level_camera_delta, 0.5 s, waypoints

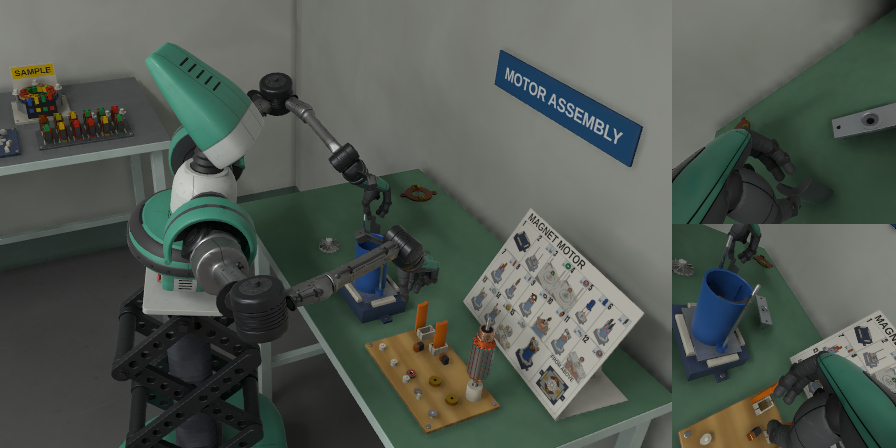R 199 989 1266, 0 100 0, 50 0 87, 25, tips 15 27 124, 23 67 126, 6 67 126, -10 40 66, -21 39 59. L 144 1046 1682, 0 100 0, -83 0 -56, 21, tips 15 -29 124, 24 -65 125, 6 -65 125, -10 -40 66, -21 -39 59. Base. Camera 1161, 2 54 84, 100 -3 0

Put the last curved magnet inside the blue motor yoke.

Rt500500500i500500500m500500500r500500500l500500499 L499528498500500500501t500500500i500500500m500500499r500500500l500500500 B500500500
